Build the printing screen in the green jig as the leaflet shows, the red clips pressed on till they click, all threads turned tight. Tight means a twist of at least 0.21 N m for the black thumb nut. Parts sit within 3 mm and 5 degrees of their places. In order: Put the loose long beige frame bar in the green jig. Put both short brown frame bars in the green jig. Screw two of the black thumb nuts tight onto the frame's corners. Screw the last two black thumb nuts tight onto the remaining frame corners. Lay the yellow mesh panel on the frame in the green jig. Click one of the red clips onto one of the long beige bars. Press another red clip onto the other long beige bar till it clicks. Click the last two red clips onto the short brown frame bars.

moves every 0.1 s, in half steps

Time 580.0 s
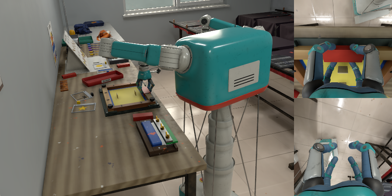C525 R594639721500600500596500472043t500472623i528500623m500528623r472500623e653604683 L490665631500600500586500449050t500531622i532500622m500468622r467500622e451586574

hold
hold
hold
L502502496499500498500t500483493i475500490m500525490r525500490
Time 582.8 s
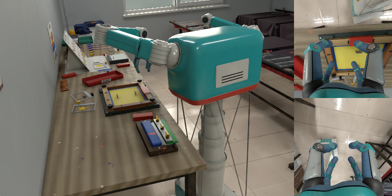C525 R599638734500600500593500464043t500472623i528500623m500528623r472500623e654604691 L487639653500600500581500441071t500543623i542500623m500458623r458500623e443573596

B555497480
B559496480
R500500500 L500500503 B563496476
B567495476
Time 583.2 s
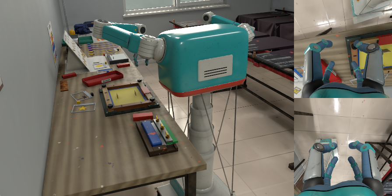C525 R605638753500600500588500453043t500472623i528500623m500528623r472500623e655604705 L485639685500600500574500433071t500543623i542500623m500458623r458500623e435573634

B568494476
B570494476
B571493479
B570493480
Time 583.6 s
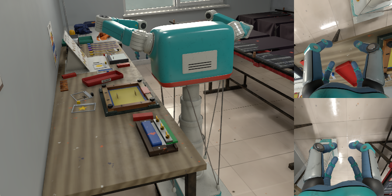C525 R613638773500600500583500444043t500472623i528500623m500528623r472500623e658604721 L487639719500600499566499425071t500543623i542500623m500458623r458500623e431573680

R502498501 B568492481
R500498500 L499496497 B565492484
B563491486
B558491489
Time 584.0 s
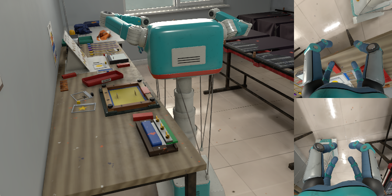C525 R624638794500600500575500434043t500472623i528500623m500528623r472500623e662604736 L492639755500600499556499417071t500543623i542500623m500458623r458500623e431573722

L501498498 B552490492
B547490496
B541489500
R499496497 B533489504
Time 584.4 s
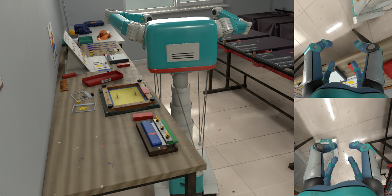C525 R635639810500600500569500427043t500472623i528500623m500528623r472500623e666604747 L499639784500600499548499412071t500543623i542500623m500458623r458500623e435573752

B525489508
B518488513
B510488517
hold
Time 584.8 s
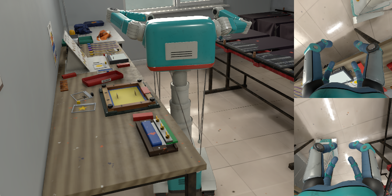C525 R635639817500600500568500427043t500472623i528500623m500528623r472500623e666604754 L499639792500600499548499412071t500543623i542500623m500458623r458500623e435573760

hold
hold
hold
hold
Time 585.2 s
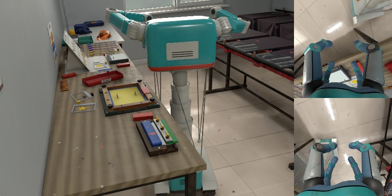C525 R633638818500600500569500428043t500472623i528500623m500528623r472500623e665604756 L498639791500600499549500413071t500543623i542500623m500458623r458500623e434573758

hold
hold
hold
hold
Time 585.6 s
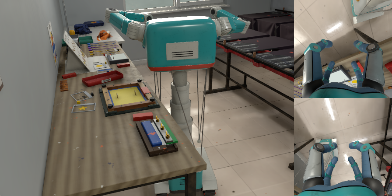C525 R633638818500600500569500428043t500472623i528500623m500528623r472500623e665604756 L498639791500600499549499413071t500543623i542500623m500458623r458500623e434573758

L487498490500482500500t500505500i506500501m500495500r495500500 B500500500
L471498482502462501500
L453498473503438499500i505500500
L441500470501420498500
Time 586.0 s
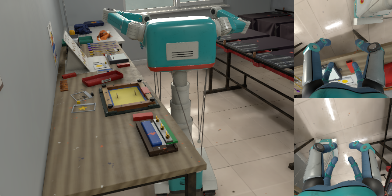C525 R633638817500600500569500428043t500472623i528500623m500528623r472500623e665604755 L492639787500600501571500429080t500547623i547500624m500454623r454500623e429572753

L431500467498408499500
L425498460500400500500r499500500e446486440
L422498457500396500500e448484435
L424500459500398500500e450488431
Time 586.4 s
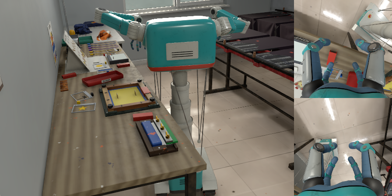C525 R633638818500600500569500428043t500472623i528500623m500528623r472500623e665604756 L476640780500600500600500494081t500547623i548500623m500453623r453500623e417569741

L423502461500398500500e453494428
L423500461500396500500e456496425
L424498459500396500500e462496423
L422500459500396500500e469494421
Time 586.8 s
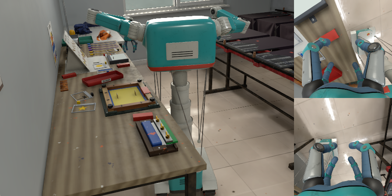C525 R633638818500600500569500428043t500472623i528500623m500528623r472500623e665604756 L460640772500600500576500565081t500547623i548500623m500453623r453500623e407568724

L422500459500396500500
L423500461500398500500
L424500459500398500500
L424500459500396500500
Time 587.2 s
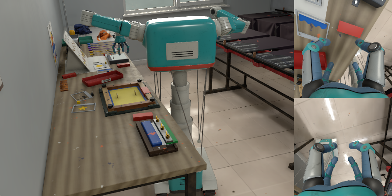C525 R633638818500600500569500428043t500472623i528500623m500528623r472500623e665604756 L443641764500600500509500600081t500547623i548500623m500453623r453500623e402568706

L424500459500396500500
L423500461500398500500
L423500461500398500500
L424500459500396500500
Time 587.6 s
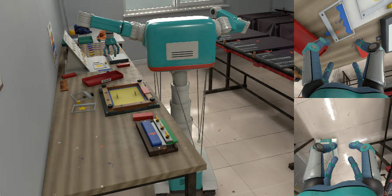C525 R633638818500600500569500428043t500472623i528500623m500528623r472500623e665604756 L426642756501600500437500577081t500547623i548500623m500453623r453500623e401567690

L424498459499398502500e505502442
L424498459499398502500
L423500461500396500500
L424500459500396500500
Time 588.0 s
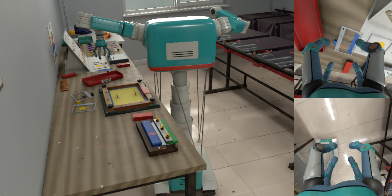C525 R633638818500600500569500428043t500472623i528500623m500528623r472500623e665604756 L412642749500600500402500521081t500547623i548500623m500453623r453500623e403567678

L424500459500396500500
L423500461502398501500e509502467
L423500461501398503500
L422500459499398502500
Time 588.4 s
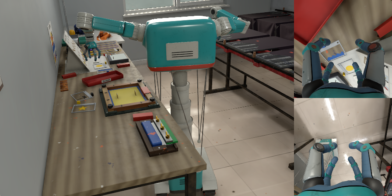C525 R633638818500600500569500428043t500472623i528500623m500528623r472500623e665604756 L393642740500600500421500438081t500547623i548500623m500453623r453500623e405567671

L422500459500396500500
L419500460500404500500e503500493
L401500461500440500500e496506505
L386500468500478500500e488510525
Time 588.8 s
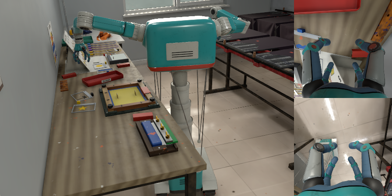C525 R633638818500600500569500428043t500472623i528500623m500528623r472500623e665604756 L374643731501600500474500403081t500547623i548500623m500453623r453500623e405566670

L377504486
L380510505
L405532512
L438554510
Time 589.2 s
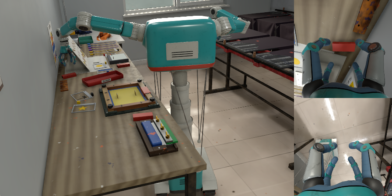C525 R633638818500600500569500428043t500472623i528500623m500528623r472500623e665604756 L350647732501600500476501403081t500547623i548500623m500453623r453500623e401569686

L468554505
L487540499
L499520497
L501504498499500502500
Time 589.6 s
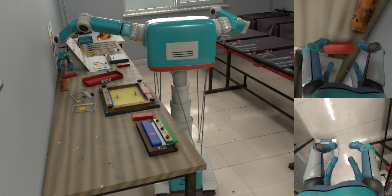C525 R633638818500600500569500428043t500472623i528500623m500528623r472500623e665604756 L346656732501600500476500403081t500547623i548500623m500453623r453500623e400572695

hold
L500498500
L502498501
L503498508
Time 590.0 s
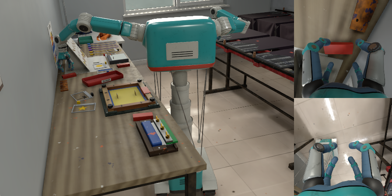C525 R633638818500600500569500428043t500472623i528500623m500528623r472500623e665604756 L346656732500600500476500403081t500547623i548500623m500453623r453500623e400572695

L504498517502502501500
L505500521
L504500517
hold
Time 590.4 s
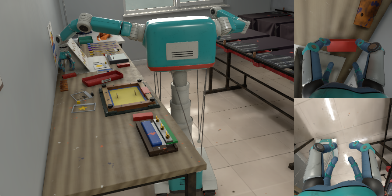C525 R633638818500600500569500428043t500472623i528500623m500528623r472500623e665604756 L347657736500600500475500403081t500547623i548500623m500453623r453500623e400573696

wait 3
L500498500
hold
hold
L499498497
hold
hold
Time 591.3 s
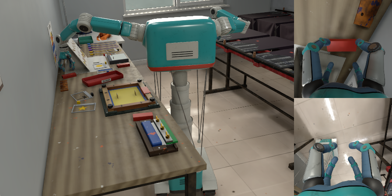C525 R633638818500600500569500428043t500472623i528500623m500528623r472500623e665604756 L347657736500600500475500403081t500547623i548500623m500453623r453500623e400573697

L502516494t500496500i496500500m500504500r504500500
L506534491498500499500t500495500i495500500m500505500r505500500
L502544494t500495500i495500500r505500500
L499544502t500495500i495500500m500505500r505500500
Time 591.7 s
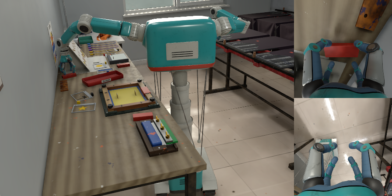C525 R633638818500600500569500428043t500472623i528500623m500528623r472500623e665604756 L347663736500600500475500403073t500543623i544500623m500457623r456500623e399575699

L497534503t500495500i495500500m500505500r505500500
L497518501t500495500i495500500m500505500r505500500
L499506502t500495500i495500500m500505500r505500500
L500500500t500495500i495500500m500505500r505500500
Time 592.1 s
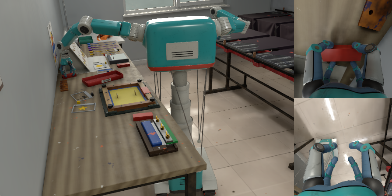C525 R633638818500600500569500428043t500472623i528500623m500528623r472500623e665604756 L347669736500600499475500403062t500537623i539500623m500462623r462500623e399578703

Lt500495500i495500500m500506500r505500500
Lt500495500i495500500m500506500r505500500
Lt500498500i498500500m500502500r502500500
L500498500t500493498i490500498m500511497r511500497
Lt500486495i481500494m500520493r520500493
Lt500483493i476500491m500525490r525500491
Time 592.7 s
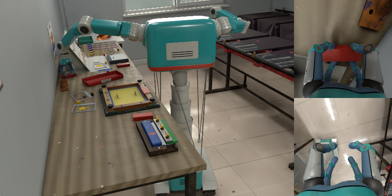C525 R633638818500600500569500428043t500472623i528500623m500528623r472500623e665604756 L347669736500600500475500403053t500533623i534500623m500467623r466500623e399578703

L501494498t500484494m500523491r523500492
L502476494502500501500
L507452488
L519426473i479500493
